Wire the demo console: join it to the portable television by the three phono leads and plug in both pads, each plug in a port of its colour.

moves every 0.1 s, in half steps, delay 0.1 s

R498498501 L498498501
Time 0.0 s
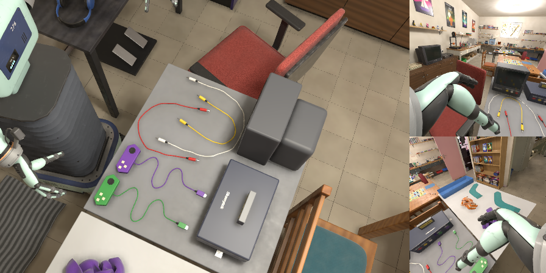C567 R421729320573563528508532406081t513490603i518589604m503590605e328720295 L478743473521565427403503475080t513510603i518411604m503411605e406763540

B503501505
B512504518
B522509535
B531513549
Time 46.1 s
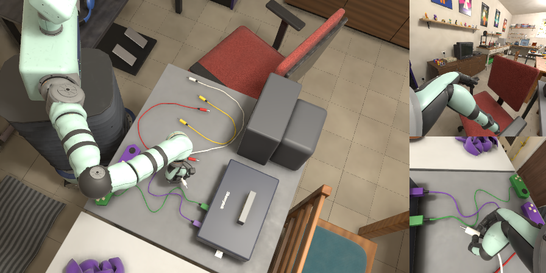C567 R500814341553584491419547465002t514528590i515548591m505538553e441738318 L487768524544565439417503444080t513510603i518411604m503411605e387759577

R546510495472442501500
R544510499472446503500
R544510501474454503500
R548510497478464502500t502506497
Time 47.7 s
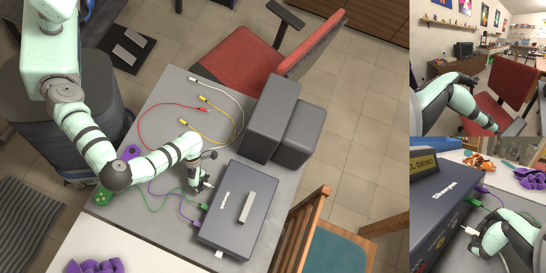C567 R519819339553585498458525413002t515528591i515548592m505537556e452743324 L487768524544565439417503444080t513510603i518411604m503411605e387759577

R514496497
R512496497
R506496499
R504496498
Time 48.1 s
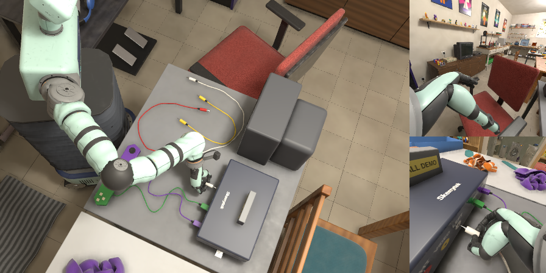C567 R521819338553585498458525413002t515528591i515548592m505537556e453743324 L487768524544565439417503444080t513510603i518411604m503411605e387759577

R502496498
R502498498
R502498498
hold
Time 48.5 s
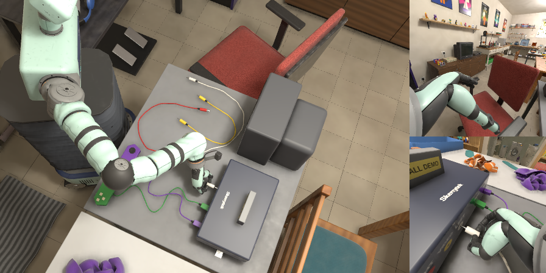C567 R522819338553585498458525413002t515528591i515548592m505537556e454744325 L487768524544565439417503444080t513510603i518411604m503411605e387759577

hold
hold
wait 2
Rt501505498i501495498
R500494498t501508496i501492496m500500499
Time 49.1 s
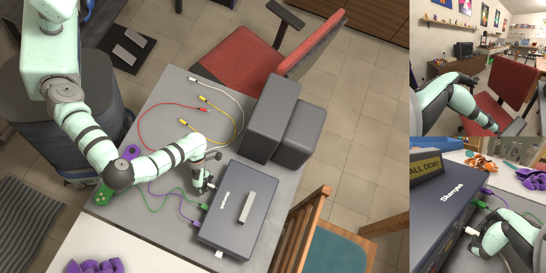C567 R522819338553585498458525413002t515528590i515548592m505537556e454744325 L487768524544565439417503444080t513510603i518411604m503411605e387759577

Rt501509496m500500498
R502496498
R506496497m500500498
R506496497
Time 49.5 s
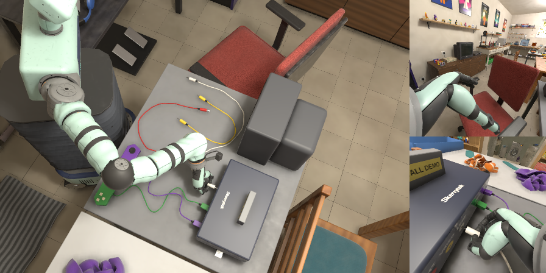C567 R523819337553585498457525413001t515529590i515548591m505537554e454744325 L487768524544565439417503444080t513510603i518411604m503411605e387759577

R506498495t502510495i502490494
R508498495t502512494i502489493
R508498497t503514493i503487492
R508498497t502516492i502485491
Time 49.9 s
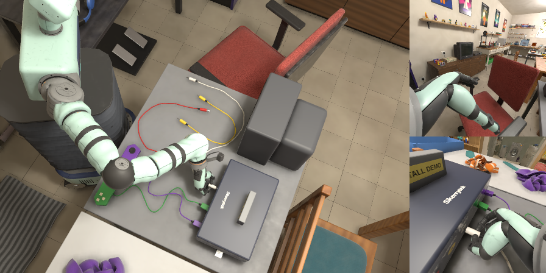C567 R524818337553585498457525413001t515529590i517548592m505537553e454744325 L487768524544565439417503444080t513510603i518411604m503411605e387759577

R510498497t503517491i502484489
R510498497t504518490i503483489
R510498497
R512498495
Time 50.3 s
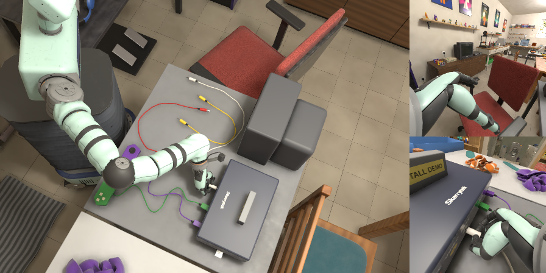C567 R525818337553585498457524413001t513530590i515548592m505537553e455744326 L487768525544565438417503444080t513510603i518411604m503411605e387759577

R512498495
hold
hold
hold
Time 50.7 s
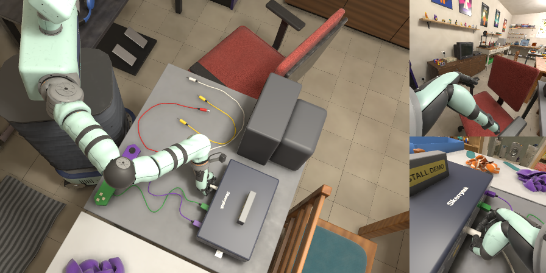C567 R526818336553585498457525413000t513530590i516548592m505537553e455744326 L487768525544565439417503444080t513510603i518411604m503411605e387759577

hold
R500498500t503509496i502491495
R498498502t500500499i500499500
R498498500t499499500i499501500
Rt499498500i499501500
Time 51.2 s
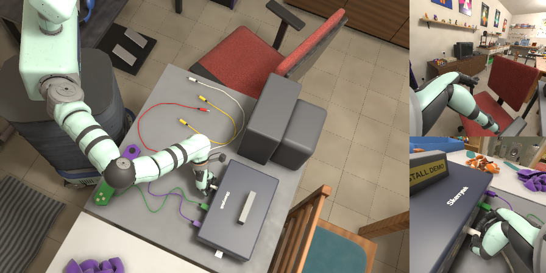C567 R525818336553585498457525413001t514529590i517548592m505537553e455744326 L487768524544565439417503444080t513510603i518411604m503411605e387759577

Rt500498500i500502500
Rt500498500i500502500
Rt500498500
Rt500499500
R496494500t501501500i500502499m500499504
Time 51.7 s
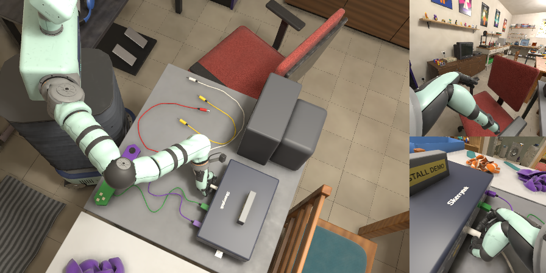C567 R526819336553585498458525413006t513526590i515551592m505537553e455744326 L487768524544565439417503444080t513510603i518411604m503411605e387759577

R490478501t501501500i499501499m500500505
R482462500500498500500m500500505
R468460499504492502500t501500500m500500505
R460468498512484503500t501497500i500503500m500500504
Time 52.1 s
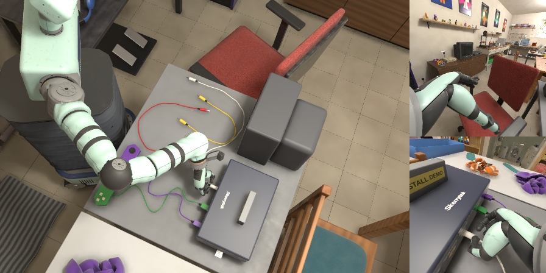C567 R523814336553585500459525412006t514527590i515552591m505537558e453742324 L487768524544565439417503444080t513510603i518411604m503411605e387759577

R472476497520476502500t500494501i499505500m500500502
R489482495526470501500m500500502
R497484494532466501500t500497500
R498480496540466498500
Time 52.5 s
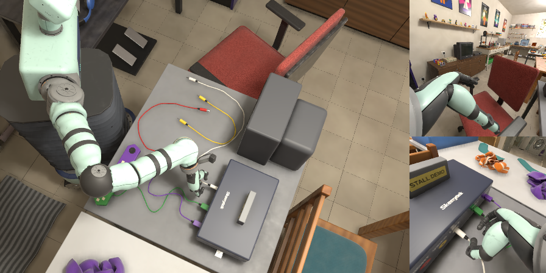C567 R518809337549584523476539411013t514521591i514557592m505537561e442737318 L487768524544565439417503444080t513510603i518411604m503411605e387759577

R496478498544466493500
R494476501545468487500
R490476501544472477500
R486478503541478468500
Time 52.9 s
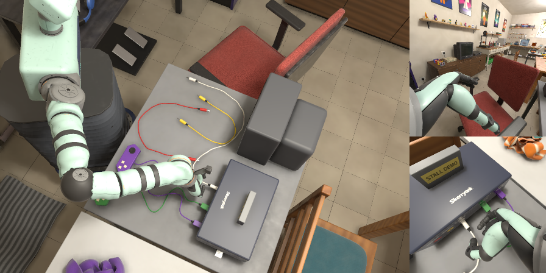C567 R517805338544567559500566425013t514521590i514557592m505537562e431733314 L487768524544565439417503444080t513510603i518411604m503411605e387759577

R482486504532484456500
R480494502523492451500
R482500498510500463500
R486502497502504478500
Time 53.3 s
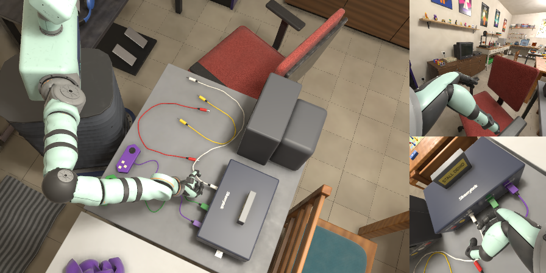C567 R514802339554538575529575441013t514521590i514557592m505537562e421730313 L487768524544565439417503444080t513510603i518411604m503411605e387759577

R488504501500502484500
R488502503500500484500
R490502503500502484500e502496502
R490504501498504484500e504496504
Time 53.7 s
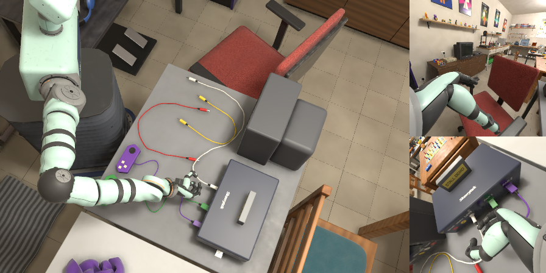C567 R512803339560531574538570440013t514521590i514557592m505537562e418729313 L487768524544565439417503444080t513510603i518411604m503411605e387759577

R486506501494506483500e506496503
R474516505485512473500
R462526504476518464500
R455532509466524467500
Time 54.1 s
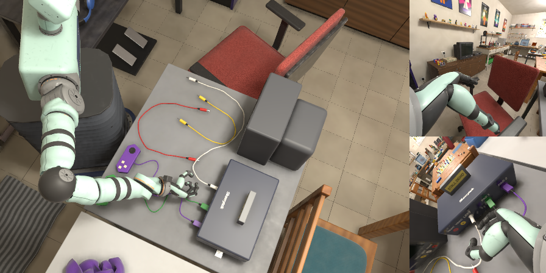C567 R509805340569525568546558432013t514521590i514557592m505537562e419728313 L487768524544565439417503444080t513510603i518411604m503411605e387759577

R449534515460530480500
R453530527457532496500
R460526538459532512500
R471520547465532526500
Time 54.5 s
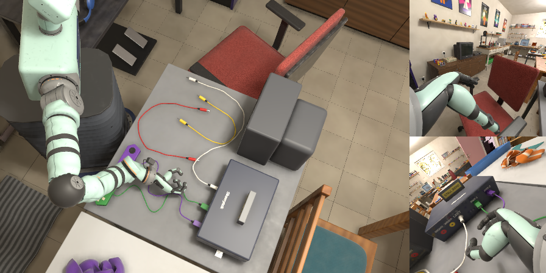C567 R499813343584535542533529410013t514521590i514557592m505537562e423736311 L487768524544565439417503444080t513510603i518411604m503411605e387759577

R478514555469530533500
R486508558476524541500
R492504559480520542500
R497500563483512528500
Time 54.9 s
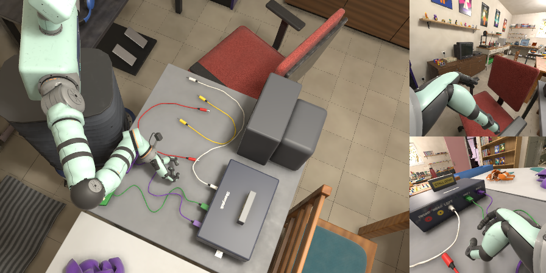C567 R494817353576563514508513401013t514521590i514557592m505537562e433749313 L487768524544565439417503444080t513510603i518411604m503411605e387759577

R501498562483504512500
R503498552484500504500e558546538
R502498538488498499500e546530533
R500496522494498497500
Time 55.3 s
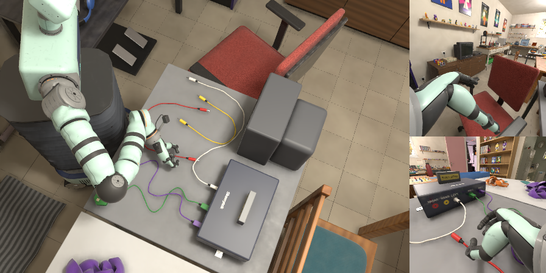C567 R495817365570572504504502400013t514521590i514557592m505537562e446762320 L487768524544565439417503444080t513510603i518411604m503411605e387759577

hold
hold
hold
hold
